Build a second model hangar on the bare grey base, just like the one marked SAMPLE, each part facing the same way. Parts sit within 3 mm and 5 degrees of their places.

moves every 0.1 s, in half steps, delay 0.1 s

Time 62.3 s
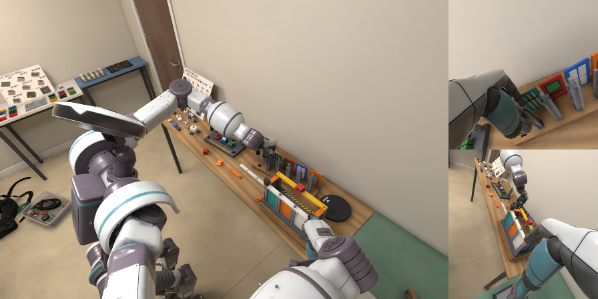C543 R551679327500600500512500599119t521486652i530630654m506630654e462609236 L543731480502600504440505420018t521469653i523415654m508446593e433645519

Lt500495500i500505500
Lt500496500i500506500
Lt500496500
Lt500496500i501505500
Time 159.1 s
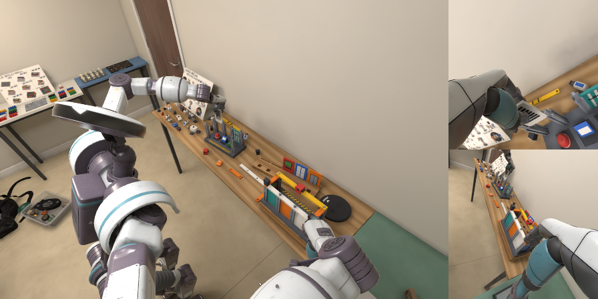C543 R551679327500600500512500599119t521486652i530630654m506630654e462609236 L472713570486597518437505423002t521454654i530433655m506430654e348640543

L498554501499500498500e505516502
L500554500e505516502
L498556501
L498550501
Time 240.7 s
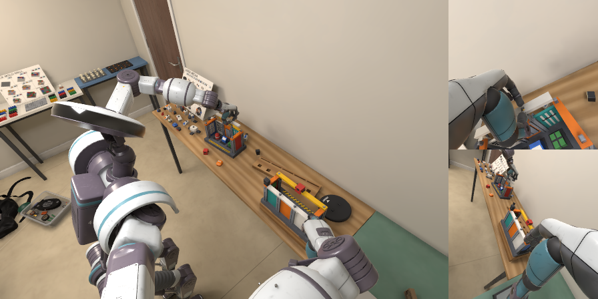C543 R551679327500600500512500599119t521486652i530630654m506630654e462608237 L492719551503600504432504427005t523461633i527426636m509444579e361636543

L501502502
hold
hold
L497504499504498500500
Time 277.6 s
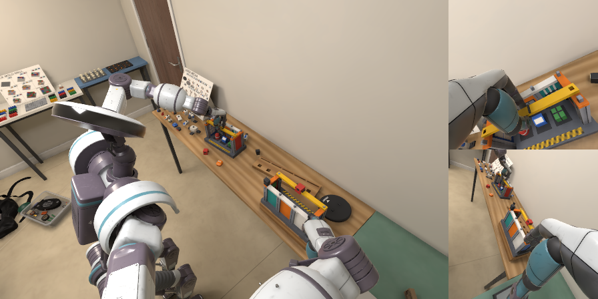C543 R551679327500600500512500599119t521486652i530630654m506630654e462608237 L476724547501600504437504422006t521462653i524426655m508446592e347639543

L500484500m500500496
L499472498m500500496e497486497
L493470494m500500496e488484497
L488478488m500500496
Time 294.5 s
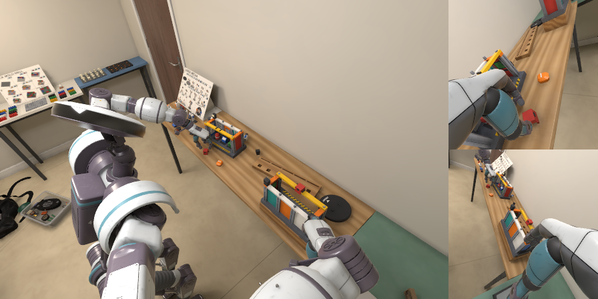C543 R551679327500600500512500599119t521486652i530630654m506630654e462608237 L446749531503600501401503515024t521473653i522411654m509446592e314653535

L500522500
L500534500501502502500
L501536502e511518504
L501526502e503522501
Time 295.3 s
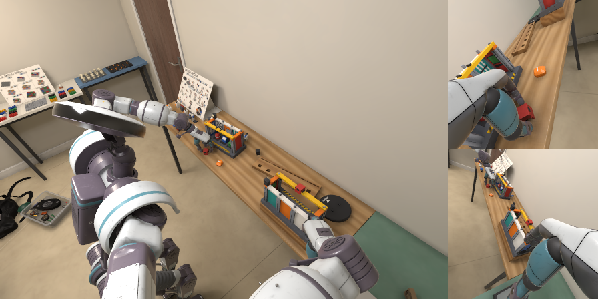C543 R551679327500600500512500599119t521486652i530630654m506630654e462608237 L446757531502600501401502516025t521474653i522410654m509446592e316656536

L500486500
L500470500
L500464500
L500470500
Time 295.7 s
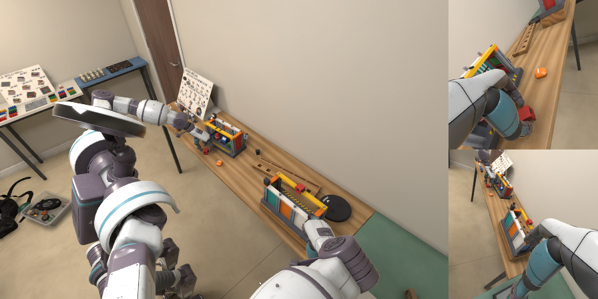C543 R551679327500600500512500599119t521486652i530630654m506630654e462608237 L446753531503600502401502516025t521474653i522410654m509446592e315655535

L500482500
L500494500
hold
hold
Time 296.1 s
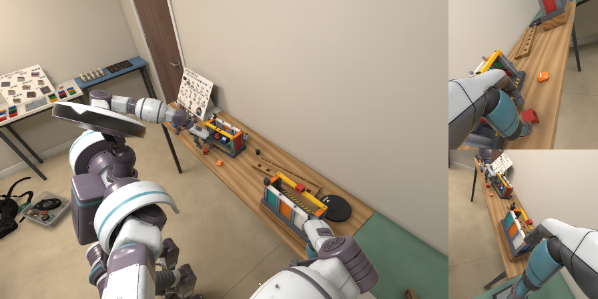C543 R551679327500600500512500599119t521486652i530630654m506630654e462608237 L446750531502600502401502516025t521474653i522410654m509446592e314655535

L500488500500490500500
L500476500500480500500
L500476500500472500500
L501486497500466500500
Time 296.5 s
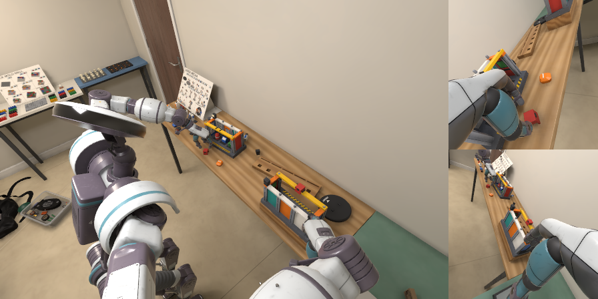C543 R551679327500600500512500599119t521486652i530630654m506630654e462608237 L446747531502600502400502506025t521474653i522410654m509446592e311655534

L501492497500464500500
L500492500502462499500
L500494500502462499500
L499498498500462500500
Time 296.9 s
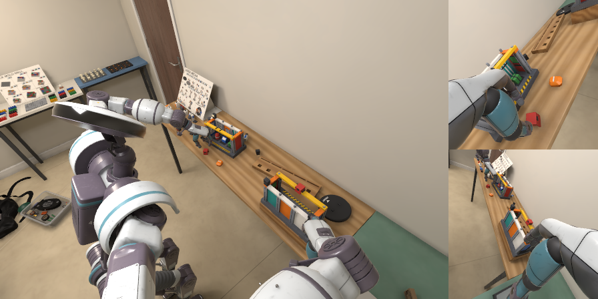C543 R551679327500600500512500599119t521486652i530630654m506630654e462608237 L446745531502600502402502483025t521474653i522410654m509446592e310655534

L499498498500462500500
L500498500502462499500e516498506
L500498500503462501500
L500500500501462502500
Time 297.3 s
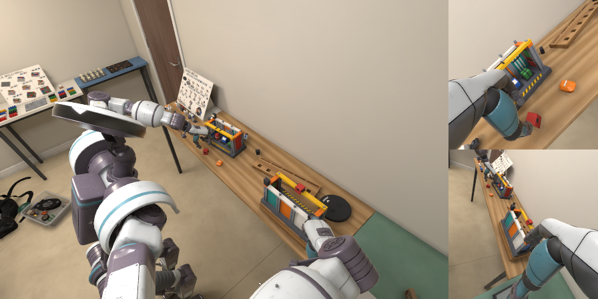C543 R551679327500600500512500599119t521486652i530630654m506630654e462608237 L446744531502600503412504452025t521474653i522410654m509446592e313656535

L499502498500462500500
L502500499502462499500
L499502498501464502500
L499504498501464502500
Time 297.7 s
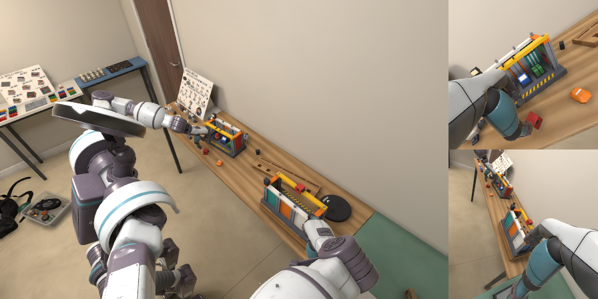C543 R551679327500600500512500599119t521486652i530630654m506630654e462608237 L446744531502600504427504432025t521474653i522410654m509446592e317657536

L500502500501462502500e544496516
L502504499501462502500
L502506499501462502500
L499508498501462502500
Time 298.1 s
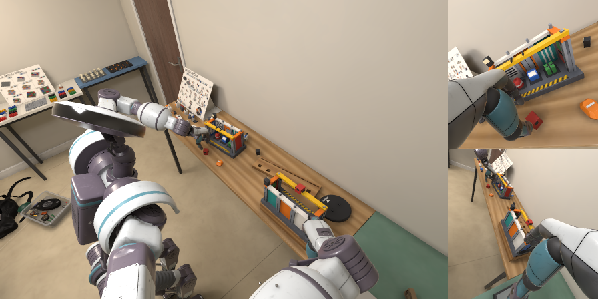C543 R551679327500600500512500599119t521486652i530630654m506630654e462608237 L446744531501600504451504413025t521474653i522410654m509446592e327657540

L499510498501462502500
L500514500501464502500
L500520500501470502500
L500524500501478502500
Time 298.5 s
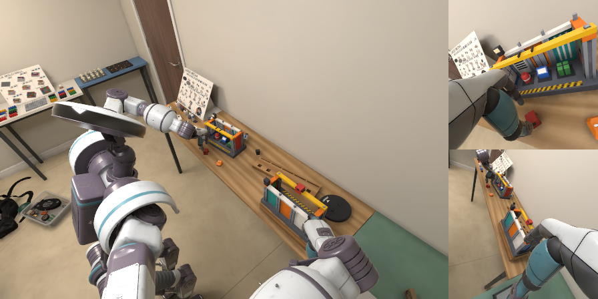C543 R551679327500600500512500599119t521486652i530630654m506630654e462608237 L446746531501600504474505404025t521474653i522410654m509446592e335659542

L499518498
L499508498499496503500e514496503
L500500500
hold
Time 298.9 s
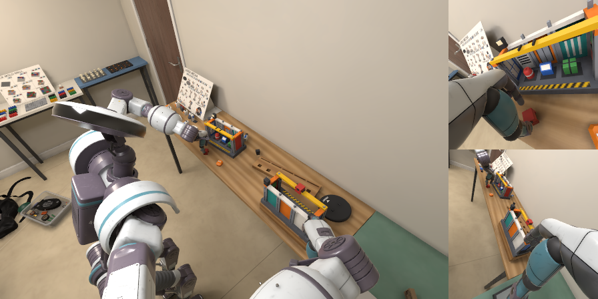C543 R551679327500600500512500599119t521486652i530630654m506630654e462608237 L446749531500600504485504401025t521474653i522410654m509446592e340660543

L500504500
L500514500
L500526500
L500532500
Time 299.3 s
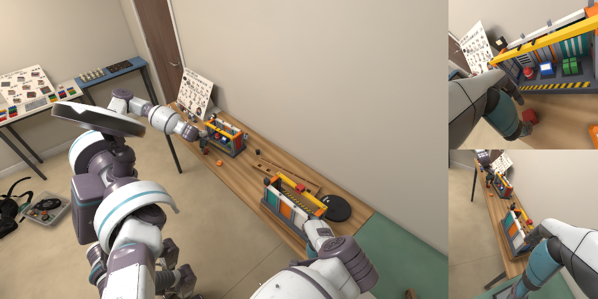C543 R551679327500600500512500599119t521486652i530630654m506630654e462608237 L446751531499600504484504401025t521474653i522410654m509446592e341661543

L502530499
L500518500
L500506500
hold
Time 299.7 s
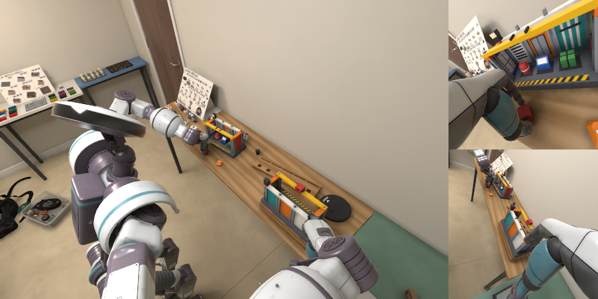C543 R551679327500600500512500599119t521486652i530630654m506630654e462608237 L446756531499600504484504401025t521474653i522410654m509446592e342663543

hold
Lt500495500i500502500
Lt500494500i500503500
hold
Lt500496500i500503500
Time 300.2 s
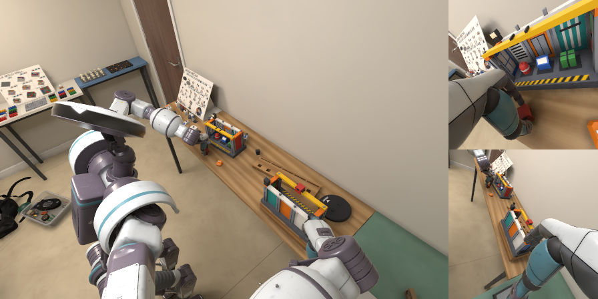C543 R551679327500600500512500599119t521486652i530630654m506630654e462608237 L446756531499600504484504401021t521470653i522412654m509446592e342663543

Lt500496500i500503500
Li500503500
Lt500496500i500503500
Li500503500
Lt500501500i500499500
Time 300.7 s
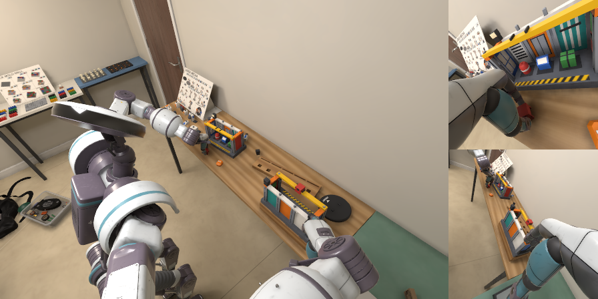C543 R551679327500600500512500599119t521486652i530630654m506630654e462608237 L446756531499600504484504401013t521464653i523416655m509446592e342663543

Lt500498499i500502499
Lt501494498i501506499m500500497
Lt501491498i501508499m500501496
L500486500m500500496
L500460500i501508498m500500496e496478500
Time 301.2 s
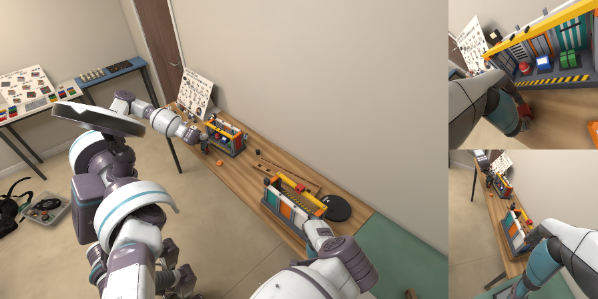C543 R551679327500600500512500599119t521486652i530630654m506630654e462608237 L446756531499600504484504401011t522463653i523417655m509446589e341663543

L500436500t500492498m500500496
L500424500m500500496
L503420501501502502500m500500496
L505418502
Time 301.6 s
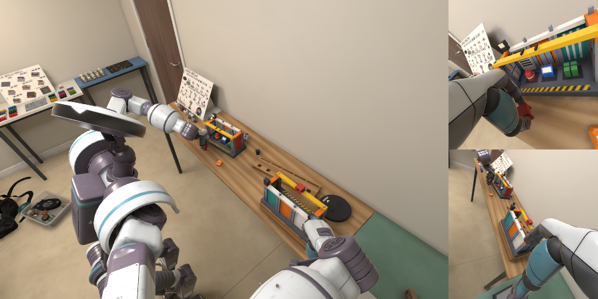C543 R551679327500600500512500599119t521486652i530630654m506630654e462608237 L446745531500600504484504401011t521463653i523417654m509446585e339658542

L513418505501506502500m500500496e489468500
L521416508498514501500e492464497
L535418515498522501500e490466498
L547428523500530500500t501492498m500498498e495474498
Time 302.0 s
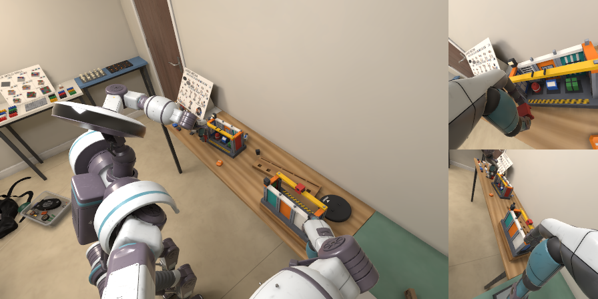C543 R551679327500600500512500599119t521486652i530630654m506630654e462608237 L449727532499600504479504402011t521463653i523417654m509446580e336652542

L555444526500536500500e502480499
L560462528500538500500e507486501
L561472530500538500500e512492502
L561476530499538498500e513490501
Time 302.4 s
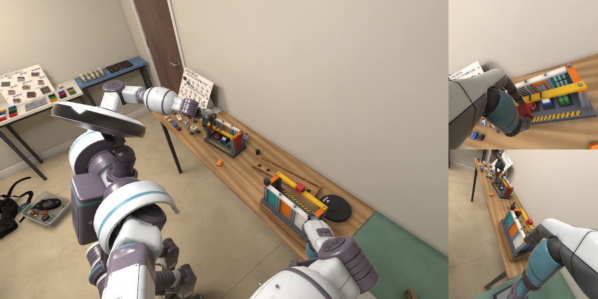C543 R551679327500600500512500599119t521486652i530630654m506630654e462609237 L462713538499600505452504412012t521463653i523417654m509444578e338647542

L551494526499534498500
L536520517499524498500
L519528509499514498500
L506516504
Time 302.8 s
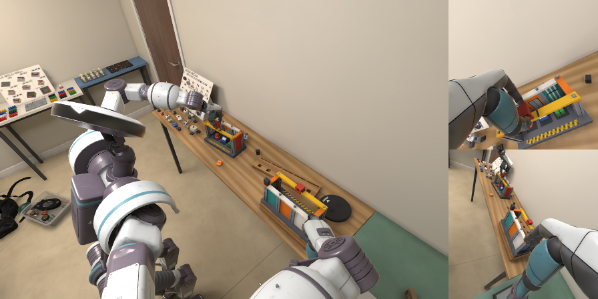C543 R551679327500600500512500599119t521486652i530630654m506630654e462608237 L471713542499600504436503424012t521463653i523417654m509444578e340646543

L501504502
hold
hold
L497508499498498501500
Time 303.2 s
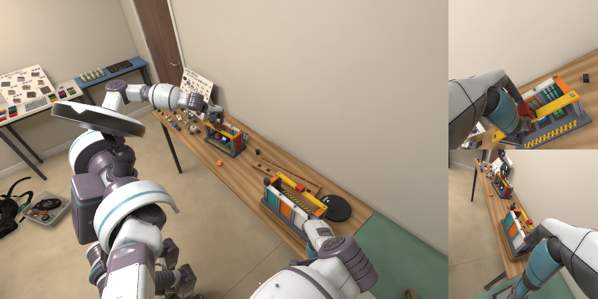C543 R551679327500600500512500599119t521486652i530630654m506630654e462608237 L472715543500600504434503425012t521463653i523417654m509444578e340647543

L497514497497496503500
L497514497
L499510498
L500510500
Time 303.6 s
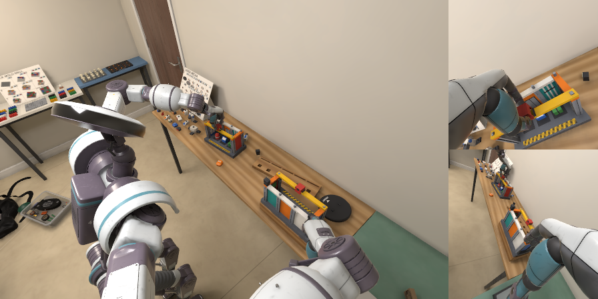C543 R551679327500600500512500599119t521486652i530630654m506630654e462608237 L471717543499600503435501424012t521463653i523417654m509444578e341648543

L500512500
hold
hold
L500500500
